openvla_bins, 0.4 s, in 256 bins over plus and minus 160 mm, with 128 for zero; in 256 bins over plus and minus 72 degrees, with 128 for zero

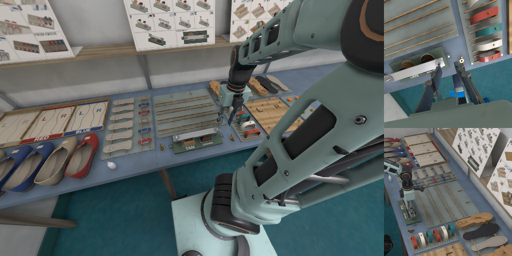R 154 -27 591, 0 64 77, 98 -15 13, 40. Base. Camera 552, 0 -64 -77

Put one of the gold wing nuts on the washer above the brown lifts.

166 158 153 128 132 132 74 128 128 128
